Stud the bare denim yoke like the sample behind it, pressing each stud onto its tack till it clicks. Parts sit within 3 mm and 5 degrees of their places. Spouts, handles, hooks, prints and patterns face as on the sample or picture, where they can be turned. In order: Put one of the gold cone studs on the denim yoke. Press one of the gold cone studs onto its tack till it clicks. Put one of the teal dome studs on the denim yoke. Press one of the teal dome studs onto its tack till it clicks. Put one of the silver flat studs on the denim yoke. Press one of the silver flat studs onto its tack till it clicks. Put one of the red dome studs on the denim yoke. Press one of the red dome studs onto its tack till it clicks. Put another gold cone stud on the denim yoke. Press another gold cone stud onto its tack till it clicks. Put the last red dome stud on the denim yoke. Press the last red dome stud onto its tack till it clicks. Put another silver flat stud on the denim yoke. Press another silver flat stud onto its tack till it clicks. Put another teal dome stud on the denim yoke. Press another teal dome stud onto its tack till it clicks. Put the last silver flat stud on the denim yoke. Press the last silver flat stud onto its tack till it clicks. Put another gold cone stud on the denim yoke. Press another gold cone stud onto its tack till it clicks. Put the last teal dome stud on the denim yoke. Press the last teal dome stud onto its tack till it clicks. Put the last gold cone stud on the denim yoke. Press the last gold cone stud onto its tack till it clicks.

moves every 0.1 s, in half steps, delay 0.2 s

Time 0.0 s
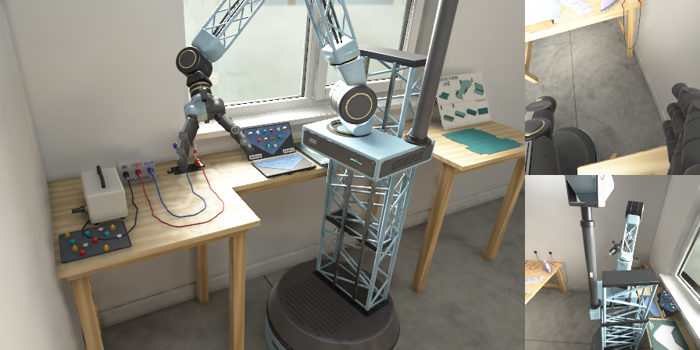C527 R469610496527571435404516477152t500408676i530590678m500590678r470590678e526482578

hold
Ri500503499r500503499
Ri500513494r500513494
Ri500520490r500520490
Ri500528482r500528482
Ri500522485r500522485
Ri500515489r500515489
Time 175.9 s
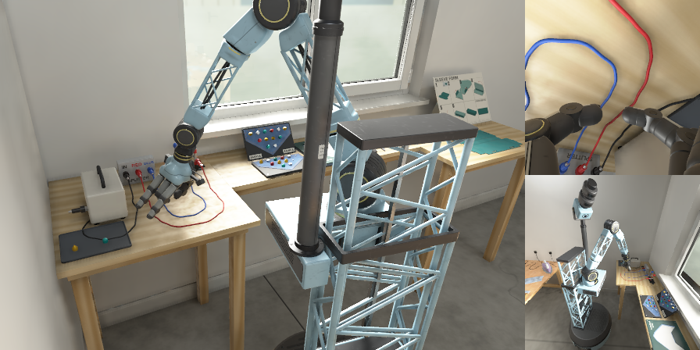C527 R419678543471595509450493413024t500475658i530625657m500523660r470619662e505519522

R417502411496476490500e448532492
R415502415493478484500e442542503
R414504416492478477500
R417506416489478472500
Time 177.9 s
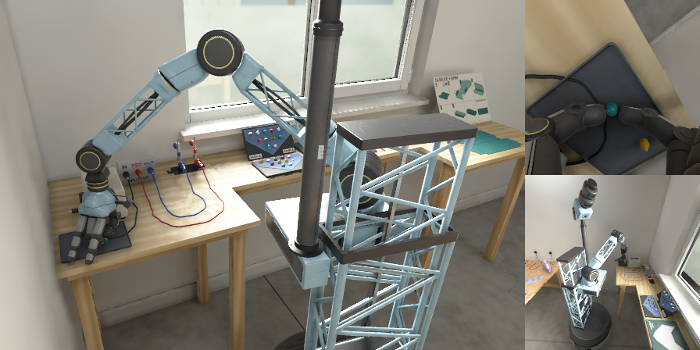C527 R381689502499600493480493402013t500481658i530625657m500517660r470619662e471548520

R500500500t500499499m500499499
Rt500501498i500498502m500497498r500505496
Rt500502498i500495504m500496497r500502499
R500498500i500493506r500499501
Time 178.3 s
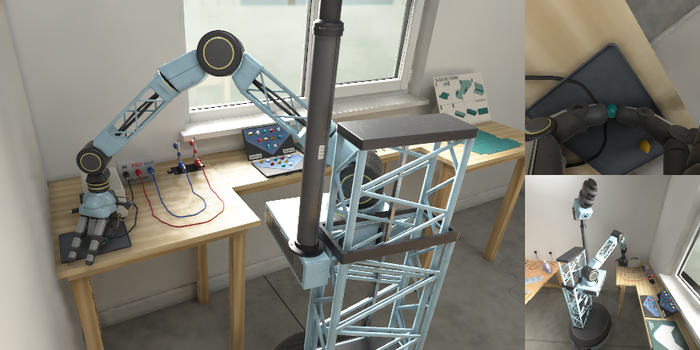C527 R381690503499600493480493402008t500482659i530625657m500514661r470619662e471548520

R500494500t500503499i500494505m500495498r500496503
R501482501t500504498i500492506m500494497r500495504
R507466504500500503500i500492506m500493497r500494505
R522454520501500507500t500505497i500492506m500492496r500492506
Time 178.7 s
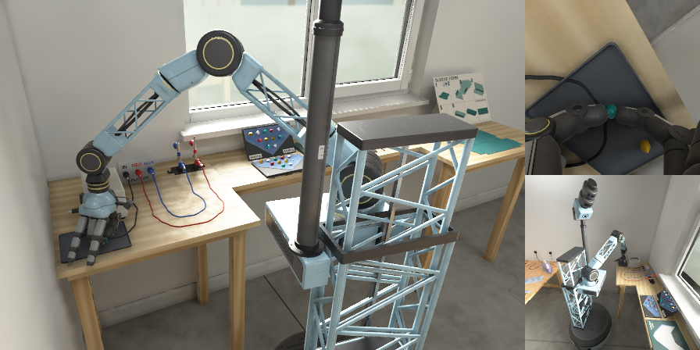C527 R381689503499600493480493402008t500482658i530618663m500513660r470618663e472547520

R542450540503502511500i500492505r500492505
R567458564505504520500i500492505r500495504
R583470578509506530500r500496503
R597480587512508533500i500493504r500494503
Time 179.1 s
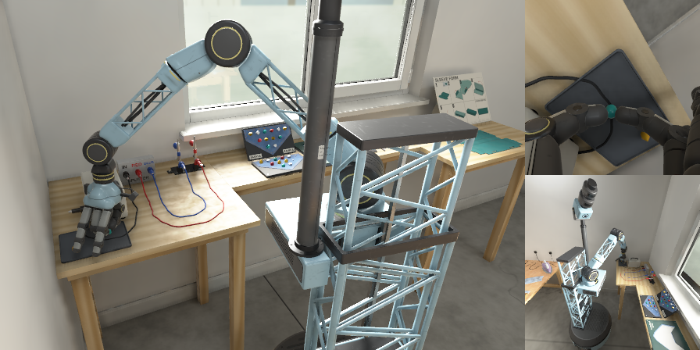C527 R386681508493600495480493402008t500482658i530608670m500513660r470609669e483536522

R603486592514508529500r500497502
R601492597512508519500
R601494600510508510500i500497501r500497501
R600496598507510502500i500497501r500499501e556468507
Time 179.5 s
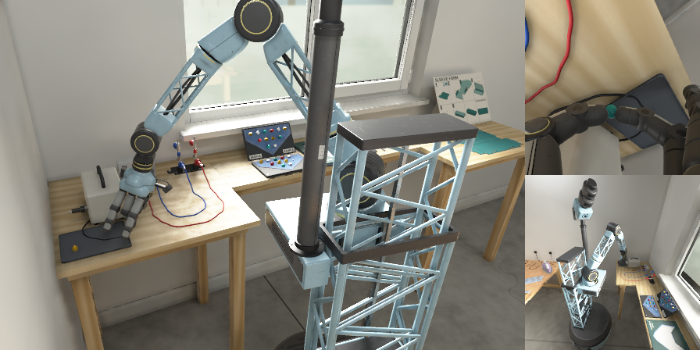C527 R404677526472596503476497403008t500482658i530601674m500513660r470605672e501521522

R600496601506510497500
R599498599506508494500i500496501r500498501
R600498601504508493500i500497501r500502498
R601498600504508493500
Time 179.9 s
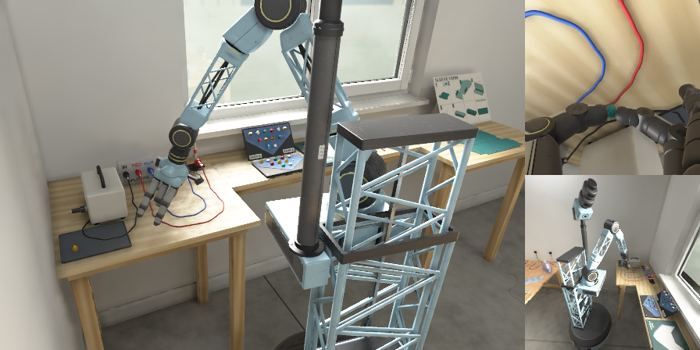C527 R424676546471595510470500405008t500482658i530597675m500513660r470605672e513516526

R600498598504510493500r500499500
R599500599504510493500t500505498r500495503
R599500599504510493500
R600500601504508493500r500495502
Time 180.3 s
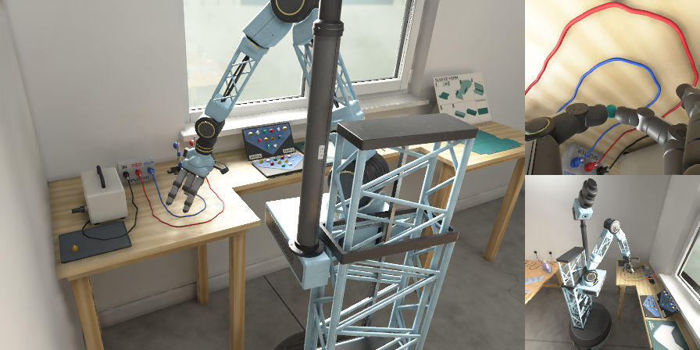C527 R445676566475596514464504407008t500482658i530595676m500513660r470604672e523513533

R600498601504508493500
R600500601504508493500
R599500599504510496500r500497501
R600500598504510496500
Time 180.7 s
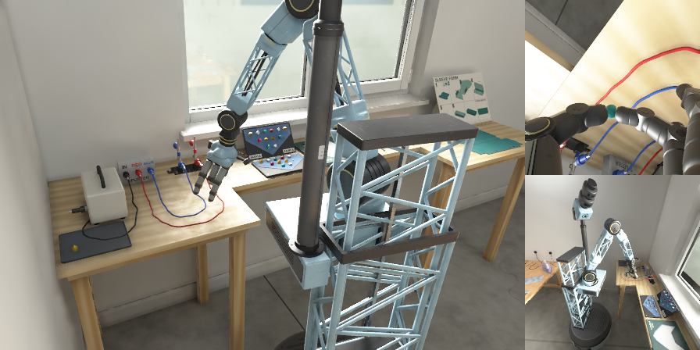C527 R464676586480596517460508409008t500482658i530595676m500513660r470598675e533512540

R601498600506508494500
R600500601506508494500e536504529
R599498599506508494500e535506530
R599498599504510496500e539508535
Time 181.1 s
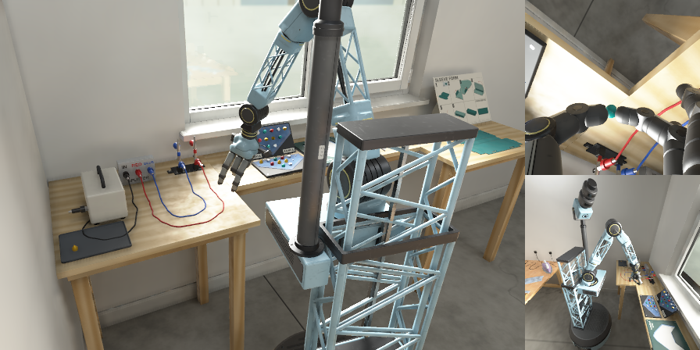C527 R485676606484596521455512411008t500482658i530595676m500513660r470595676e543513547

R601498600503510494500e542510538
R601500600497510494500e539516543
R600500601490508493500e537522550
R600498604479508493500e538532566
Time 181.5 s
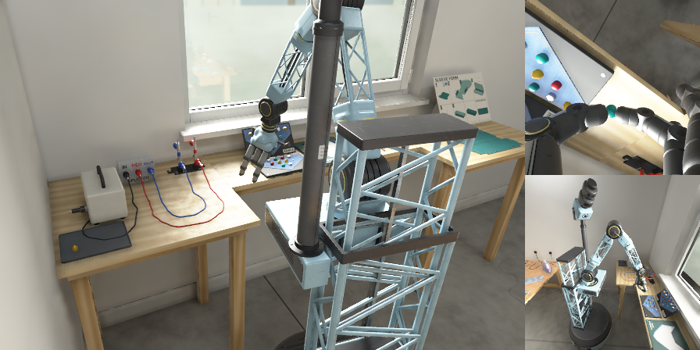C527 R505676626488596523450514415008t500482658i530595676m500513660r470595676e552515556

R600500604468506489500
R591504598465506492500
R580508586469504494500
R560514562480504497500
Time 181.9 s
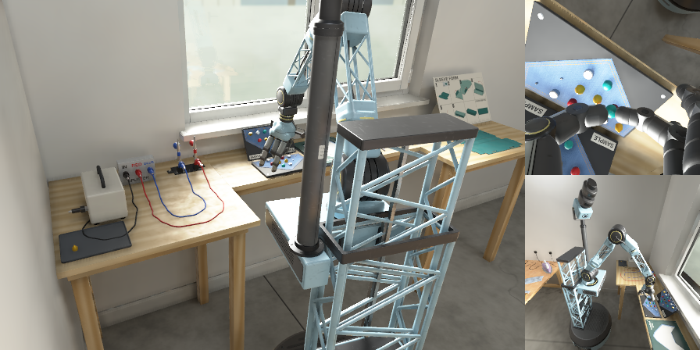C527 R522675644493599510447505416008t500482658i530595676m500513660r470595676e558520566

R539520540490502498500
R519518517
hold
R500500500501500499500
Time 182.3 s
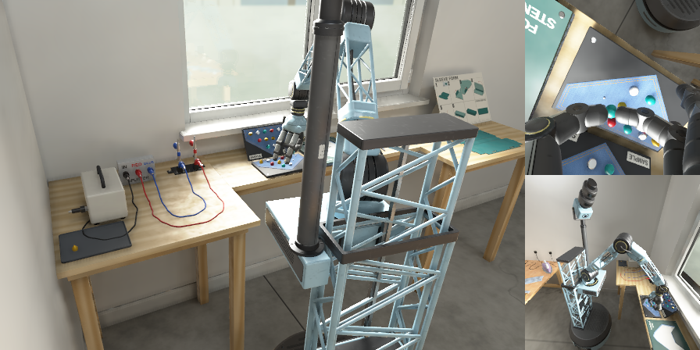C527 R535679658496600494445492417008t500482658i530595676m500513660r470595676e566531581

hold
hold
R499518501
R497536503
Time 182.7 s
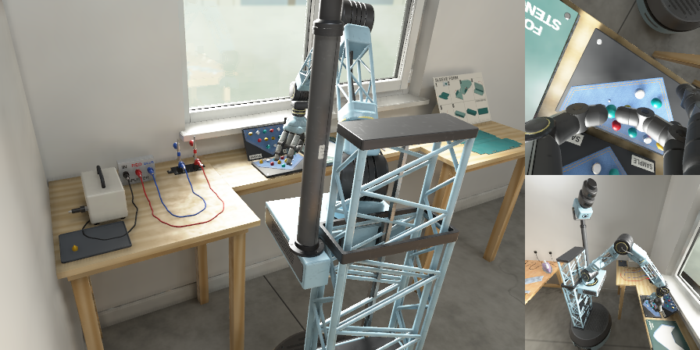C527 R536679658496600494445493417008t500482658i530595676m500513660r470595676e565531581

R497540503
R500524503
R501514499
R500512500
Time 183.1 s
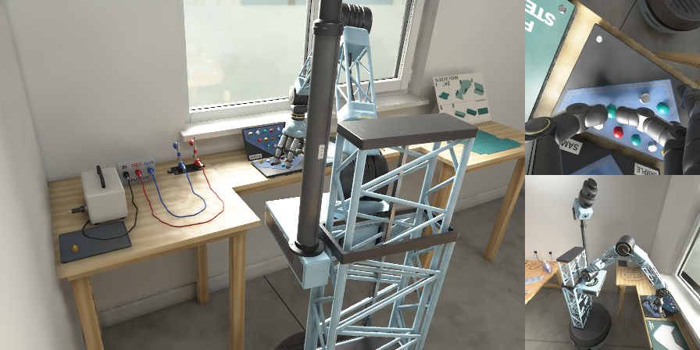C527 R535685659496600494445493417008t500482658i530595676m500513660r470595676e565535585

R500508500
hold
hold
R500502500t500502499m500496498
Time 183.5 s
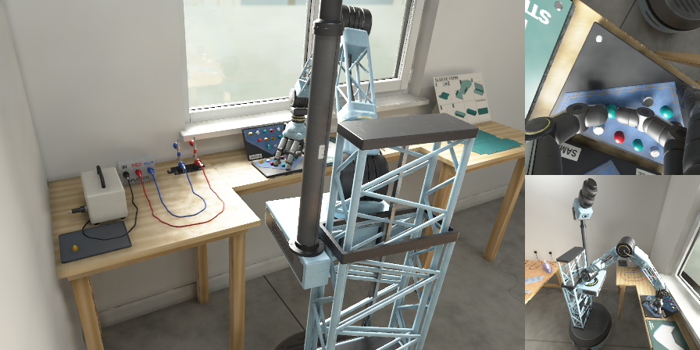C527 R536687659495600494445492417008t500482658i530595676m500513660r470596675e566535586

R500500500t500499500m500499500r500500501
Rm500501500r500500501
Rr500499500
R499500499t500498500m500502500r500501499
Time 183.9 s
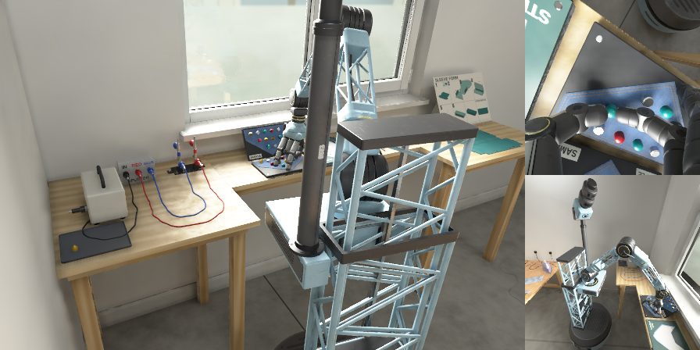C527 R536686659495600494445492417009t500482658i530595676m500514660r470597676e566535586

R499496499m500502500
R497488497t500495500i500502499m500506500
R495480491t500496500i500515492r500515491
R488482481i500520489r500517490
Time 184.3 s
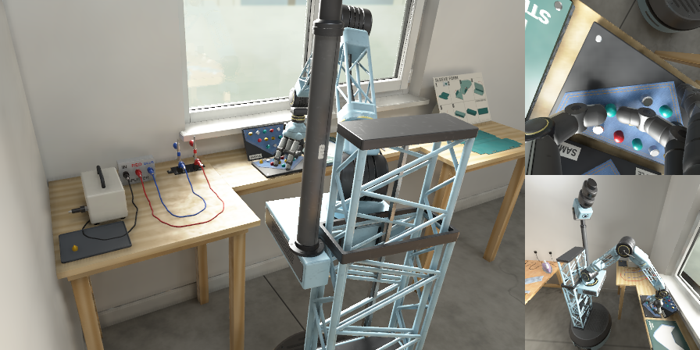C527 R535686658496600494445493417013t500480658i530595676m500516660r470597675e565535585

R482492473t500499500i500520488r500516490
R486510480i500516489r500513491
R495524491i500511492r500510492
R501532499i500507494r500508494
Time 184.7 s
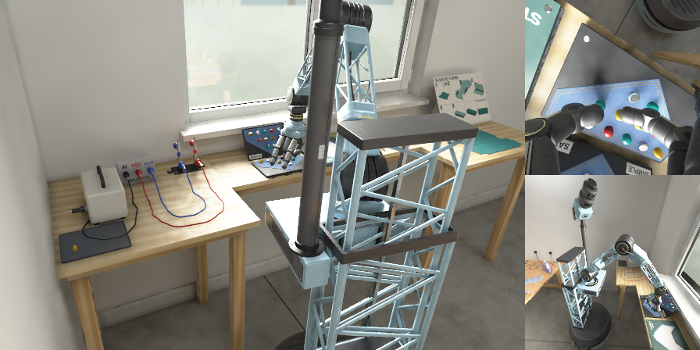C527 R532684654496600495445493417020t500477658i530617663m500520660r470615664e564532582

R501536499r500506495
R499536496t500498504
R497528494i500503497
R496502490t500495509
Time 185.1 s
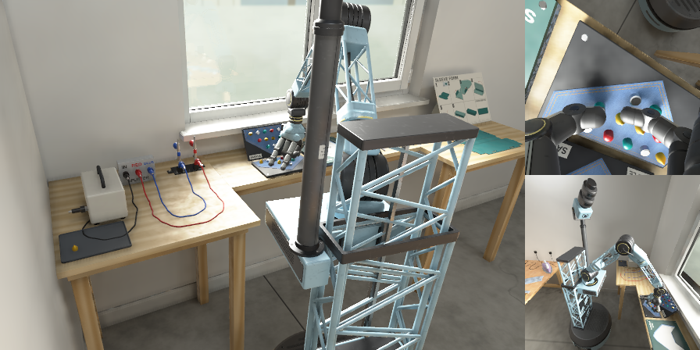C527 R533686656497600496445495417016t500481652i530622659m500520660r470624657e563533583

R496478490t500494510
R497476491t500494509i500504496
Rt500497504
Rt500501499
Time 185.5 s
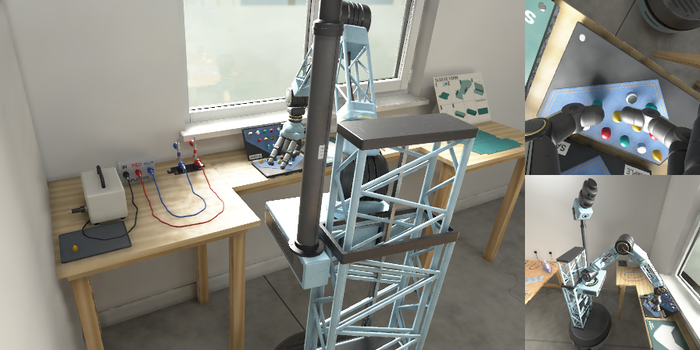C527 R532683654497600495445494417022t500475660i530622659m500520660r470624657e564531581

Rt500503497
Rt500503497
R499494499t500499498m500503500
R494482494501500501500
